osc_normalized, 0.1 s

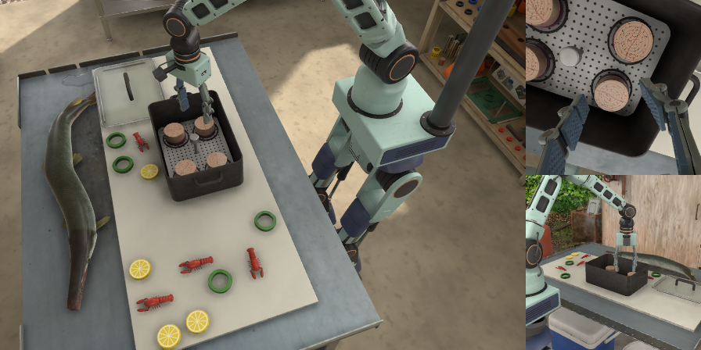R 496 -147 126, 1 1 -100, 58 -81 0, 71. Base. Camera 608 697 957, -21 -56 -81, -94 33 1

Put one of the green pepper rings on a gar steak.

[0.116, 0.017, 0.050, 0.011, -0.015, -0.080, -0.04, 0.000, 0.000, 0.000]
